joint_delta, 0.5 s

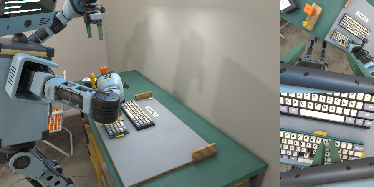R joints 78 70 -73 132 69 -84 55, 373 -303 941, 16 0 -99, 9 -100 1, 14. L joints 135 -7 -73 57 -71 115 -107, 426 -70 1316, 0 0 -100, 0 -100 0, 110. Torso joints 478. Base. Camera -163 -1144 1516, 58 70 -43, 75 -66 -5

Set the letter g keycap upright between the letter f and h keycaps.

R471388496536433403848496 L499500500501500499500500
